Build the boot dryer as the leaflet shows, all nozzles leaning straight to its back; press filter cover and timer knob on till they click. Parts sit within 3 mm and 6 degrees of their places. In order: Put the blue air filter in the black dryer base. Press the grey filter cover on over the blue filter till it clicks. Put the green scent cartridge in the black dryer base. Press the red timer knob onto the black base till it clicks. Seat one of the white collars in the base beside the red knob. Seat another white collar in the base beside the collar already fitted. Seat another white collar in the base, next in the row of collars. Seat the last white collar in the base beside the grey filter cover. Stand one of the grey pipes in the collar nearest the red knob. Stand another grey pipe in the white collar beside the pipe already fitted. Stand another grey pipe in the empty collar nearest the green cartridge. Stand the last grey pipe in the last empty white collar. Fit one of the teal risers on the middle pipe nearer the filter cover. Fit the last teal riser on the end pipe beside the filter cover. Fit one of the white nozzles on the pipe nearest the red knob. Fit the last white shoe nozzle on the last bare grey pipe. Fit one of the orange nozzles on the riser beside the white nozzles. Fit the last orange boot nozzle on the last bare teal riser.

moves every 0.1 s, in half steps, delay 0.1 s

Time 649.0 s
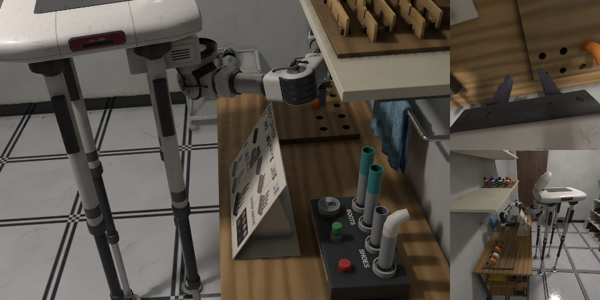C535 R570725636506600499500501600053e538660547

R506516612500500502500e558512599
R506516610501500504500e549514601
R508516610e542516604
R510516611502500502500e536518606
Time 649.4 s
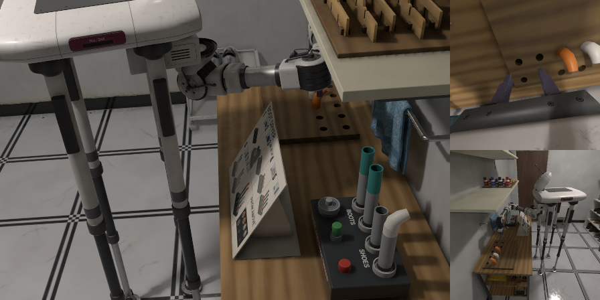C535 R571729659503600499500501600053e551663568

R509516613e528516605
R509516613502498502500e521516609
R510518611e513516607
R510520611500500502500e506520612
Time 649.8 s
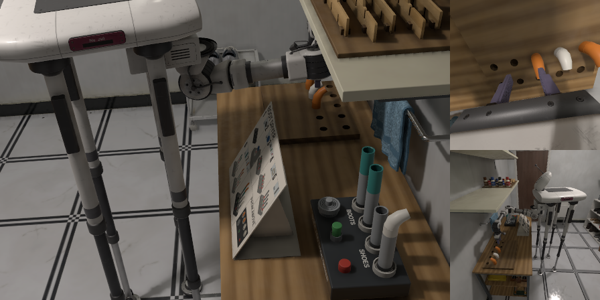C535 R573732683501600499499501600053e557666591

R510522609e498524608
R509528596502500500500e494526599
R509534578e491524578
R507534549
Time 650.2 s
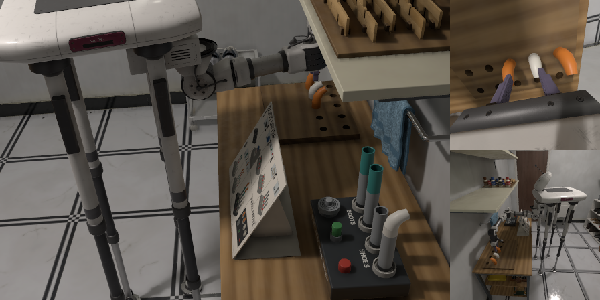C535 R575738704500600499499501600053e557671614

R505530524
R503518507
hold
R500500498500500500500
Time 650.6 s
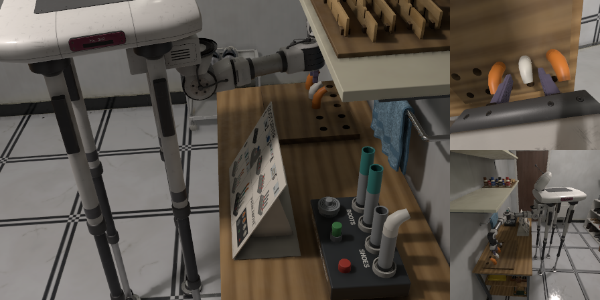C535 R575743709500600499499501600053e556675621

hold
R502504500
R502522500
R500546500
R500566500
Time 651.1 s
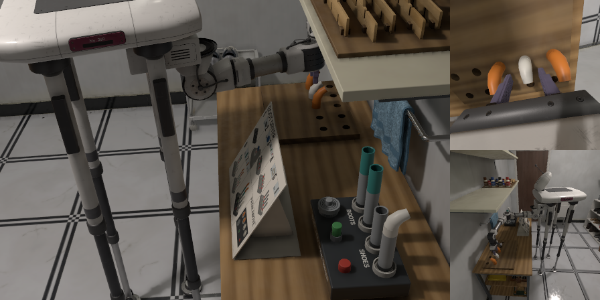C535 R576744709500600499499501600053e556676622

R500574500e498534508
R500562500
R500542500500500500470
R498522500
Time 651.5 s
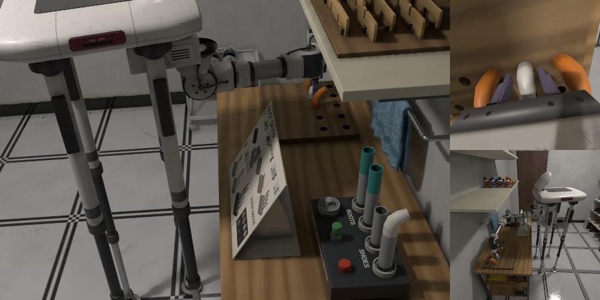C535 R576758709500600499499501600053e556683623

R500510500
R500502500
hold
hold
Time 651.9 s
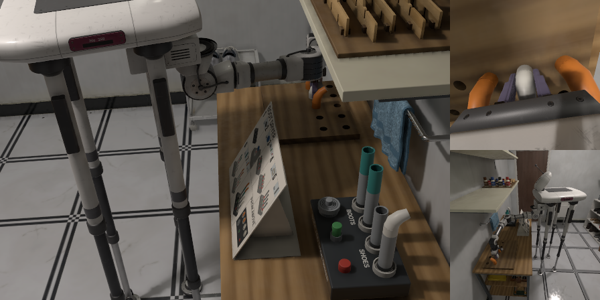C535 R575761709500600499499501600034e555685623

hold
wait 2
R500478500
R500452500
R501422496e505456489
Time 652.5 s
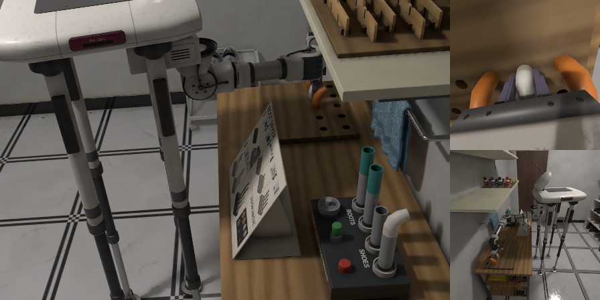C535 R575757709500600499499501600033e556682622

R498406489e504444482
R496396472
R492402455
R489418430
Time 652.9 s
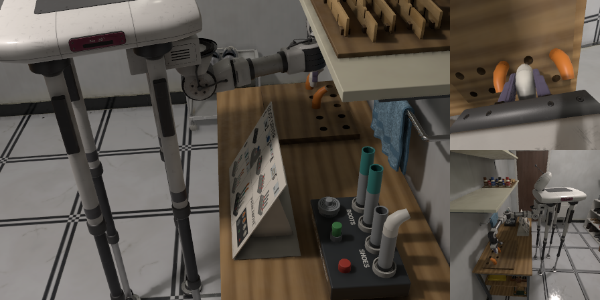C535 R575739705501600500499500600033e556674618

R484438408e505458407
R483460394e499462393
R480476389
R480484387
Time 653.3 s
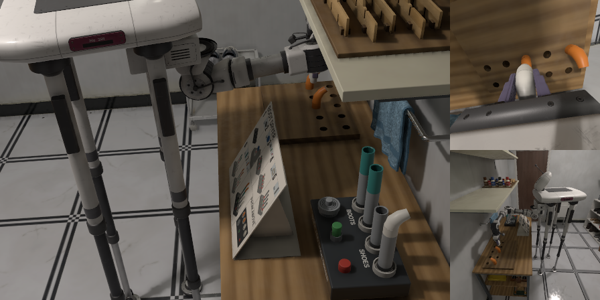C535 R572727686501600500499500600033e557665600

R481486385e480488389
R481486385e472486389
R481486385e463488389
R483488385500502502500e456492388
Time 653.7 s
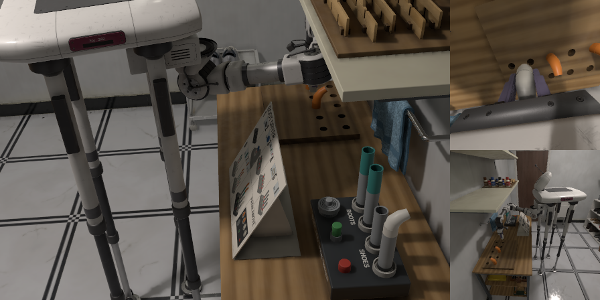C535 R567724662501600499499501600033e553662576

R485488386e448492392
R485486384e441494397
R485486384e433500397
R485486386e426500401
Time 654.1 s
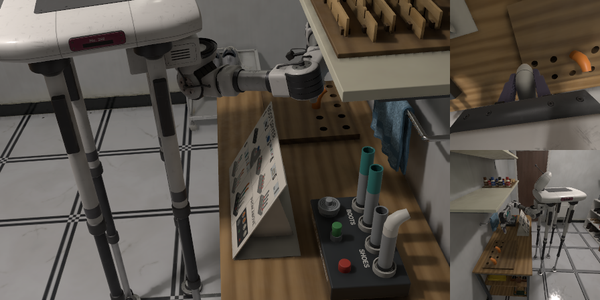C535 R564721638500600500500500600033e543660553

R487486386e420498410
R489486385e415502415
R489486385500502500500e409506422
R489488385e405508429
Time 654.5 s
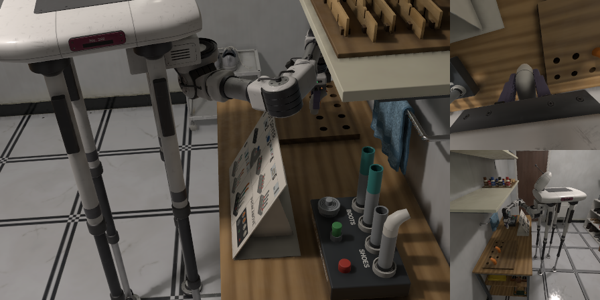C535 R561718611500600500500500600033e521661530

R489488385e403506439
R491486385
R493486386
R495486386
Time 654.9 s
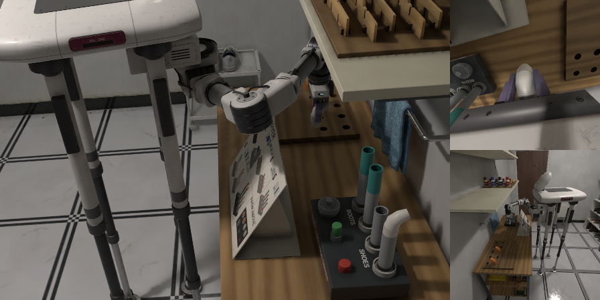C535 R559715590500600500501500600033e505662520

R495486386e416506473
R497486385e419504478
R499486385498502500500e430504484
R504486384e439504488
